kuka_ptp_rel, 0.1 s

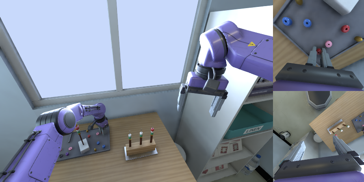R joints 140 24 69 80 90 125 -172, 478 -100 449, 0 0 -100, 0 100 0, 94. L joints 103 22 10 52 -2 -62 -13, 621 393 21, 0 -1 -100, 38 93 0, 18. Torso joints 719. Base. Camera 138 22 699, 83 21 -51, 24 -97 0

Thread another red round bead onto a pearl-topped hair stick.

R: PTP_REL {A1 0.02, A2 0.04, A3 0.01, A4 0.05, A5 0.00, A6 0.00, A7 0.02}
L: PTP_REL {A1 1.45, A2 0.00, A3 -0.30, A4 1.14, A5 -0.05, A6 -0.32, A7 0.41}
L: GRIP(0.0)
